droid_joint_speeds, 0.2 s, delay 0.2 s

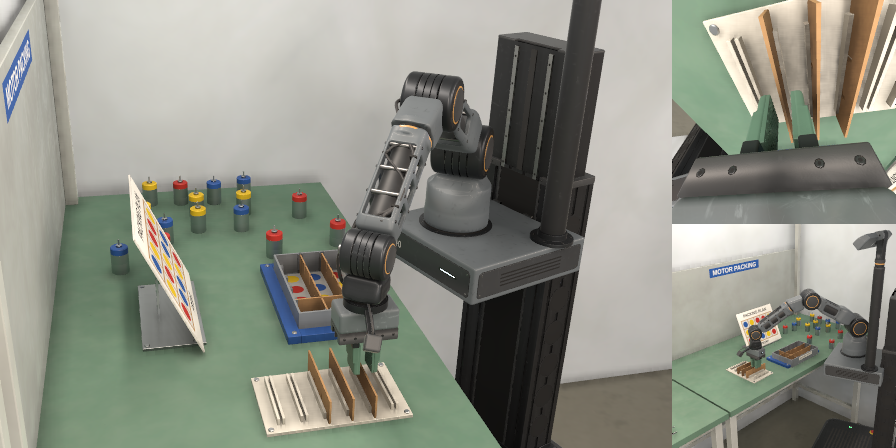R joints -34 52 73 0 55 -37, 525 319 62, 0 0 -100, 95 -31 0, 18. Torso joints 487. Base. Camera 1177 1202 770, -51 -76 -40, -84 54 3

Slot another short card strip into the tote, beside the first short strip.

[-0.01, 0.01, 0.01, 0.00, -0.02, 0.01, 1.00, 0.000, 0.000, 0.000, 0.00]
